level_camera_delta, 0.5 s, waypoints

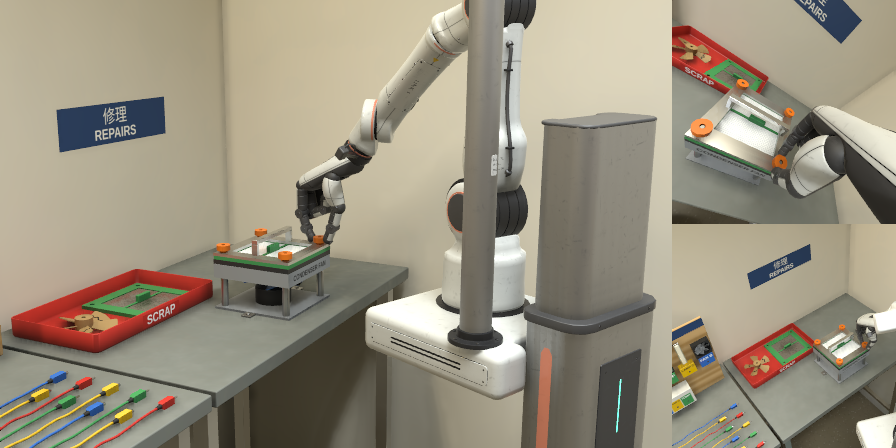R -35 460 1874, -1 100 0, -82 -1 58, 9, tips 22 47 176, 24 89 178, 9 64 89, -14 61 79, -31 60 72. Base. Camera 605, 0 23 97, 100 0 0

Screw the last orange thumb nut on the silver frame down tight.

R500500500500525500491t505532488i503468487m500500500r500500500l501500500 B500500500
